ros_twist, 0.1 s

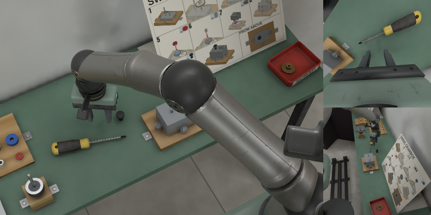R 531 280 65, -8 -1 -100, 55 83 -5, 39. Camera -165 480 1331, 44 -25 -86, -47 -88 1

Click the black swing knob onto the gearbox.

twist: {linear: {x: 0.010, y: -0.110, z: -0.006}, angular: {x: -0.06, y: -0.17, z: -1.79}}
gripper: {position: 0.039}
